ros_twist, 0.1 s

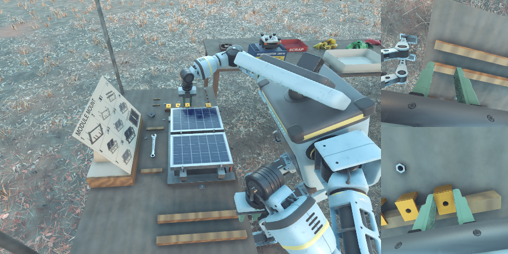R 503 -496 831, 0 0 -100, -100 1 0, 29. L 365 331 988, 1 0 -100, 100 1 1, 34. Base. Camera 568 590 1643, -6 -73 -69, -100 8 0

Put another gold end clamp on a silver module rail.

right_twist: {linear: {x: -0.001, y: 0.001, z: 0.129}, angular: {x: 0.00, y: 0.00, z: 0.00}}
right_gripper: {position: 0.000}
left_twist: {linear: {x: 0.000, y: 0.000, z: 0.000}, angular: {x: 0.00, y: 0.00, z: 0.00}}
left_gripper: {position: 0.034}
cmd_vel: {linear: {x: 0.000, y: 0.000}, angular: {z: 0.00}}
